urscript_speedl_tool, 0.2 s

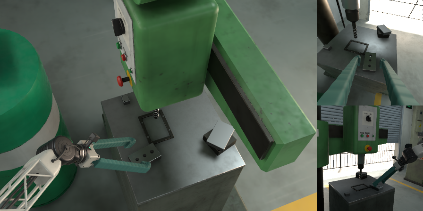R -69 1375 661, 58 74 35, 52 0 -86, 98. Camera 1450, 1 84 55, 100 -1 0

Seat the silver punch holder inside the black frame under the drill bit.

speedl(in_tool([0.005, -0.001, 0.027, 0.00, 0.00, 0.00]), a=5)
rq_move(123)
